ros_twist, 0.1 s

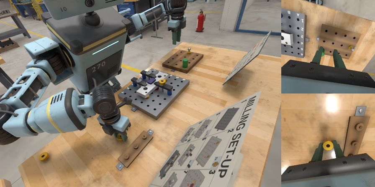R 485 -247 16, 1 1 -100, 97 25 1, 32. L 379 343 168, -1 0 -100, -2 100 0, 34. Base. Camera 812 -376 508, -58 49 -65, 73 66 -15

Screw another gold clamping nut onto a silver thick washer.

right_twist: {linear: {x: -0.001, y: 0.000, z: 0.071}, angular: {x: 0.00, y: 0.00, z: 0.00}}
right_gripper: {position: 0.021}
left_twist: {linear: {x: 0.000, y: 0.000, z: 0.000}, angular: {x: 0.00, y: 0.00, z: 0.00}}
left_gripper: {position: 0.034}
cmd_vel: {linear: {x: 0.000, y: 0.000}, angular: {z: 0.00}}
